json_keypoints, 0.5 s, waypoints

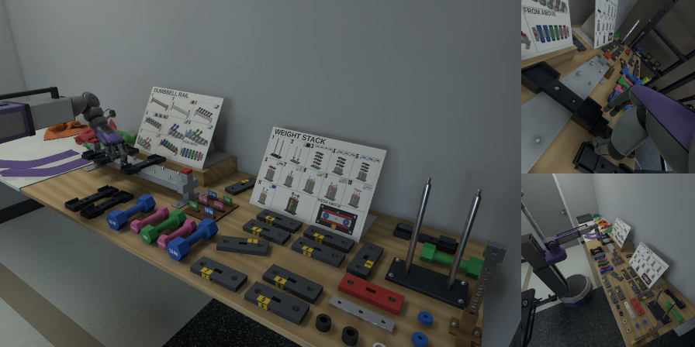R 669 -5 136, 0 -1 -100, -9 -100 1, 49, tips 15 15 122, 24 79 123, 6 80 123, -9 31 77, -18 33 69. Base. Camera -146 -1029 630, 81 42 -41, 47 -88 2
{"arm": {"points": [668.7, -4.6, 255.7, 671.6, 28.8, 135.4, 665.4, -39.6, 135.9], "thumb": [14.7, 15.5, 121.9], "index": [23.7, 78.9, 123.1], "middle": [6.1, 79.6, 122.5], "ring": [-8.6, 31.3, 77.3], "little": [-18.4, 32.5, 68.6]}, "base": [0.0, 0.0, 0.000]}

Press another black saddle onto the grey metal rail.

{"arm": {"points": [567.1, 31.3, 190.7, 568.2, 64.9, 70.4, 561.6, -3.9, 71.0], "thumb": [15.4, 15.1, 121.9], "index": [23.4, 78.3, 123.1], "middle": [6.0, 79.6, 122.5], "ring": [-8.6, 31.3, 77.4], "little": [-17.9, 32.6, 70.1]}, "base": [-0.1, 0.5, 0.000]}
